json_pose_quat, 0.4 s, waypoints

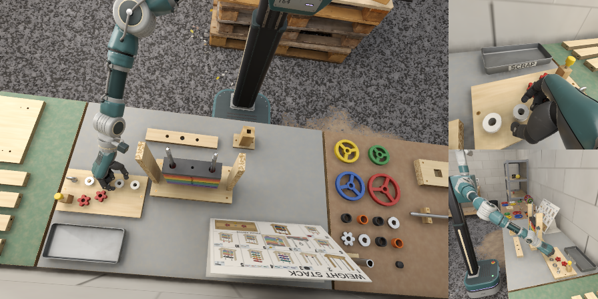R 630 -500 49, 30 36 -88, 77 -64 0, 25, tips 15 19 124, 15 74 125, 6 43 75, -10 40 66, -22 39 59. Base. Camera 791 -202 933, -35 7 -93, -8 99 10
{"arm": {"position": [0.630, -0.500, 0.049], "rotation": [0.101, -0.879, -0.412, -0.218], "gripper": 0.025, "thumb": [0.015, 0.019, 0.124], "index": [0.015, 0.074, 0.125], "middle": [0.006, 0.043, 0.075], "ring": [-0.010, 0.040, 0.066], "little": [-0.022, 0.039, 0.059]}, "base": [0.000, 0.000, 0.000]}

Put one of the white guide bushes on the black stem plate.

{"arm": {"position": [0.630, -0.501, 0.046], "gripper": 0.015, "thumb": [0.015, 0.026, 0.124], "index": [0.015, 0.068, 0.125], "little": [-0.021, 0.040, 0.060]}}
